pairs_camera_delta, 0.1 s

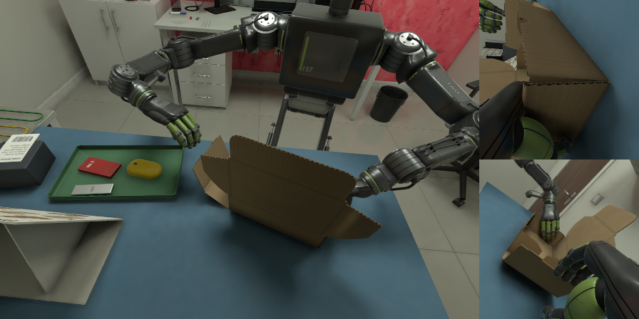R -143 -53 657, 33 81 48, 83 0 -56, 42, tips 15 19 125, 21 76 125, 4 76 125, -12 76 122, -28 78 109. L 213 158 604, -34 93 14, 90 36 -24, 16, tips 16 -32 124, 21 -64 125, 4 -63 125, -13 -61 121, -27 -60 109. Base. Camera 1367, 4 -68 -73

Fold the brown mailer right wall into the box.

R: position x=+1 y=+1 z=+0 rotation rx=+0.1 ry=-0.1 rz=+0.0 grip=+1 thumb thumb_x=+0 thumb_y=+0 thumb_z=+0 middle middle_x=+0 middle_y=+1 middle_z=+0 ring ring_x=+0 ring_y=+1 ring_z=+0 little little_x=+0 little_y=+0 little_z=+0 | L: position x=+1 y=+5 z=+4 rotation rx=-0.8 ry=+0.0 rz=+0.2 grip=-15 thumb thumb_x=-2 thumb_y=-9 thumb_z=-3 index index_x=+0 index_y=+6 index_z=-2 middle middle_x=+0 middle_y=+2 middle_z=-1 ring ring_x=+0 ring_y=+1 ring_z=+0 little little_x=+0 little_y=+0 little_z=+0 | base forward=+0 left=+0 turn_left=+0.0
